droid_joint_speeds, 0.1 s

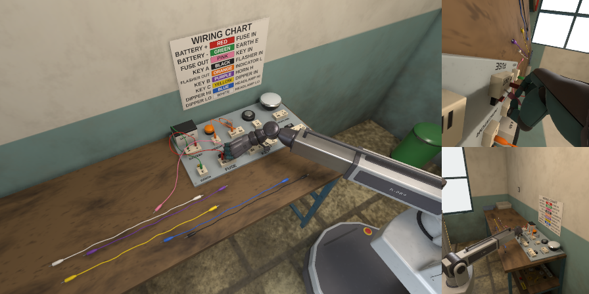R joints -34 90 190 55 -47 -134, 673 564 62, 70 48 -53, -56 83 0, 0, tips 18 37 105, 19 56 102, 7 33 70, -8 28 65, -17 31 57. Torso joints 479. Base. Camera 80 807 841, 61 -23 -76, -39 -92 -3

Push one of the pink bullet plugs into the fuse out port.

[0.00, 0.00, 0.000, 0.00, 0.00, 0.00, 1.00, 0.001, -0.026, 0.015, -0.002, 0.020, 0.015, 0.000, 0.000, 0.000, 0.000, 0.000, 0.000, 0.000, 0.000, 0.000, 0.000, 0.000, 0.000, 0.00]
